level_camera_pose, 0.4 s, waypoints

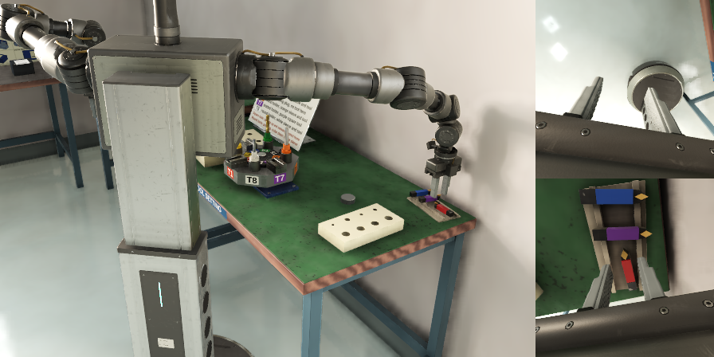R 555 826 1551, 0 100 1, 88 0 48, 35. L -584 656 1825, 0 100 0, 98 0 -19, 58. Base. Camera 889, 0 45 89, 100 0 0
R639706638500600501588500548035 L354664706500600500598500481058 B500500500

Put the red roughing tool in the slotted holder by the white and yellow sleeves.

R639715638500600500588500548035
